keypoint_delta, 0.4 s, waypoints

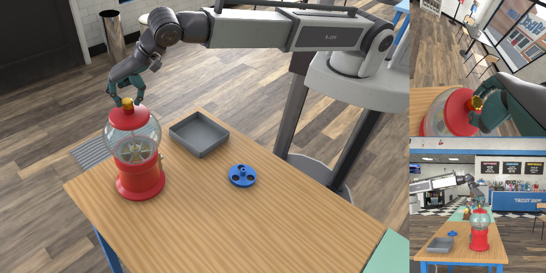R -191 486 649, 1 100 -2, -100 1 0, 31, tips 14 26 121, 23 72 123, 6 72 122, -8 29 68, -17 30 59. Base. Camera 835, 2 68 73, 100 -3 0

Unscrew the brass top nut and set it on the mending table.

R498500498484500462512499545t500499501i500500501m500500500r499502509l500502510
